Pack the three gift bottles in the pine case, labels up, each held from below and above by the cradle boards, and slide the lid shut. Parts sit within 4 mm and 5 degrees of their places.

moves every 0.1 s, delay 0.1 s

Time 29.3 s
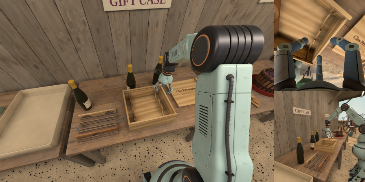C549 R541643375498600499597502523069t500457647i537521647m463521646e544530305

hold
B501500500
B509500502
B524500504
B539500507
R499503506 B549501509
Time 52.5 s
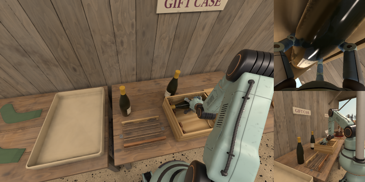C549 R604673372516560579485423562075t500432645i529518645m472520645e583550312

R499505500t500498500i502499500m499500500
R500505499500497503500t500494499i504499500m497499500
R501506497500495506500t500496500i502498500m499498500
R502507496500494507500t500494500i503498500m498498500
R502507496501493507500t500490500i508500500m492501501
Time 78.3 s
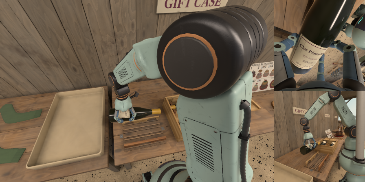C549 R479638317504598479519479404071t500432646i526522645m479521644e520519281

Rm500483497 B500498500
B500495500
Ri492473490m499483497 B500492500
B500489500
B500486500
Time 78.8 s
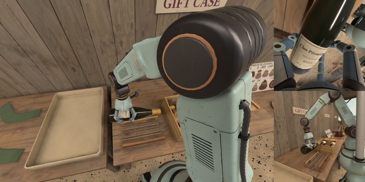C549 R479638317504598479519478404071t500432646i525522645m479520644e520519281

Ri492474491m498482498 B500483500
B500480500
B499477500
B499474500
B500472500
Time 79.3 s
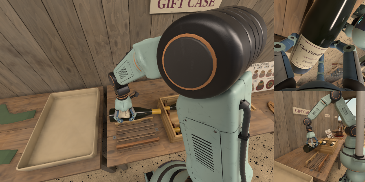C549 R479638317504598479519478404071t500432646i525522645m478520644e520519281

B500470501
R500496501502500499500m498481497 B500468501
B500466500
B500464500
B499463500
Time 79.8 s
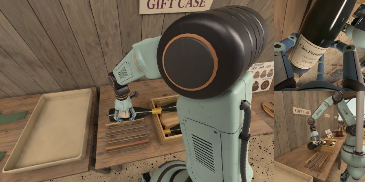C549 R479638317504598480519479404071t500432646i525522645m478520644e520519281

Ri493475491m497481497 B499462500
B500461500
B500461500
B500460501
B499460501
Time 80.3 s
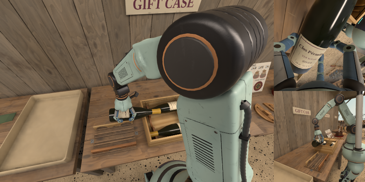C549 R479638317504598480519479404071t500431646i524521645m477519644e518519280

B499461500
Rm496481497 B499461500
B500462500
B500463500
B500465500
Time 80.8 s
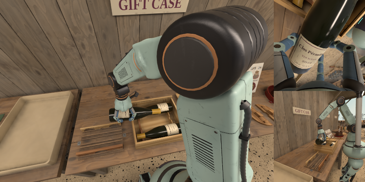C549 R479638317504598480519479404071t500431645i524521645m477519644e518519280

B500466500
B500467501
B499470501
Rt501536499i493476492m496480497 B499472500
B500474500
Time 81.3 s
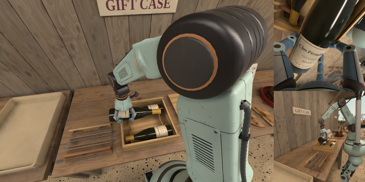C549 R479638317504598480519479404071t500431645i524521645m477519644e520519280

B500477500
B500480500
B500482500
B500486500
B500489500
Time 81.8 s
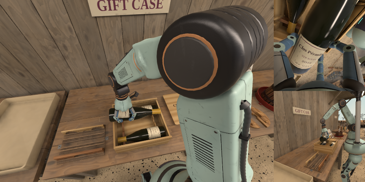C549 R479638317504598480519479404071t500431645i524521645m476519644e519519280

B500492500
B500495500
hold
hold
R500497499
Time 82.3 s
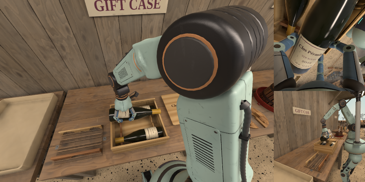C549 R479638317504598480519479404071t500431645i524521645m476519644e520519280

R502501498504498498500
R504505497506496497500
R503512496506497497500
R502517498504498498500
R501521499
